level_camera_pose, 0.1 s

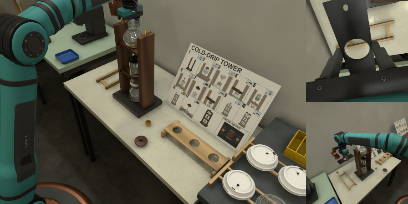R -99 534 1089, 0 100 0, -71 0 -70, 58. Base. Camera 804, 0 67 75, 100 0 0
R475633522500600500429500430058 B500500500

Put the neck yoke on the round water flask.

R481619516500600500428500431048
